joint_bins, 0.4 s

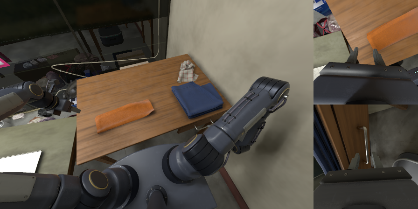R joints 64 52 -34 121 101 70 -97, 203 -462 728, 71 4 -71, -71 -4 -71, 38. L joints 28 13 18 106 -20 47 -28, 452 307 982, 23 -11 -97, -45 -90 0, 45. Torso joints 505. Base. Head -17 57. Camera 38 -21 1505, 51 -16 -84, -30 -96 0

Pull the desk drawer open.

124 137 135 121 139 123 128 81 128 128 128 128 128 128 128 104 128 128 128 128 128 128
